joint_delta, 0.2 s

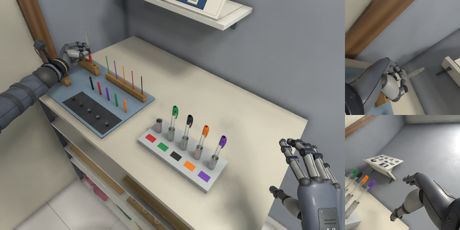R joints 11 61 -39 93 26 38 30, 542 -253 179, 68 60 -42, 31 28 91, 96, tips 15 -12 123, 21 106 124, 4 106 125, -13 107 122, -28 104 102. L joints 8 18 20 74 -35 2 141, 627 508 122, 97 -26 0, -26 -96 5, 0, tips 18 -36 106, 19 -53 108, 7 -45 64, -10 -42 58, -22 -41 52. Torso joints 816. Base. Camera 214 -182 553, 58 38 -72, 61 -79 8

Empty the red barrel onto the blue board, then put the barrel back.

Rt500500500i500500500r500500500 L496508491508505488505501t501496498i500503498m500500500r500500500l500501500 B500500500
